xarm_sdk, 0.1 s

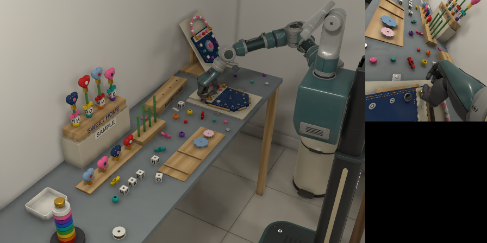R 566 -174 50, 0 1 -100, 57 82 1, 5, tips 17 32 104, 18 61 106, 6 44 71, -10 40 63, -22 39 57. Base. Camera -147 1460 1155, 37 -73 -57, -89 -46 0
arm.set_servo_cartesian([565.7, -174.0, 49.5, 179.7, -0.4, 145.3])
arm.set_gripper_position(47)
arm.move_thumb(16.8, 31.9, 104.4)
arm.move_index(18.3, 61.0, 105.7)
arm.move_middle(6.4, 43.5, 71.1)
arm.move_ring(-9.8, 40.3, 63.3)
arm.move_little(-21.5, 39.3, 57.4)
base.move(0.0, 0.0, 0.0)

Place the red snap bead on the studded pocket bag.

arm.set_servo_cartesian([573.4, -126.2, 52.9, 179.8, -0.2, 145.6])
arm.set_gripper_position(94)
arm.move_thumb(16.9, 29.1, 105.4)
arm.move_index(17.6, 64.5, 106.8)
arm.move_middle(6.4, 43.5, 73.0)
arm.move_ring(-9.8, 40.3, 65.2)
arm.move_little(-21.5, 39.3, 59.1)
base.move(-0.2, 0.0, 0.0)
